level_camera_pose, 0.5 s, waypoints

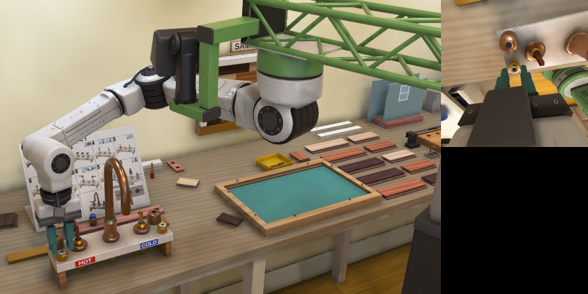R -350 765 1104, 1 100 -2, 87 0 49, 27. Base. Camera 1670, 1 41 91, 100 -3 0
R412691526501600498587500549027 B500500500

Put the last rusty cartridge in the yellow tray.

R414680528519592466587500549027
